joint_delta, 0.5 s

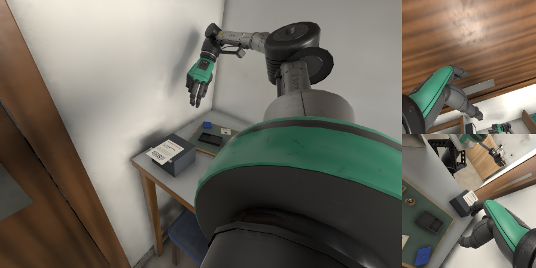R joints -17 113 3 53 -31 104 49, 366 -596 1094, 14 -5 -99, -15 99 -7, 65, tips 15 7 124, 24 87 125, 6 87 125, -10 40 66, -21 39 60. L joints -31 13 30 137 122 -48 27, 346 220 1103, 21 -91 36, -98 -19 8, 96, tips 15 12 123, 21 -106 124, 4 -106 125, -13 -107 122, -28 -104 102. Torso joints 280. Base. Head -60 33. Camera 83 -77 1352, 37 -73 -58, -86 -50 8

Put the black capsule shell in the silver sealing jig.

R383449491465498505415500t500499500i500500500m500500500r500500500l500499500 L500500500499501499500500 B500500500 E501500
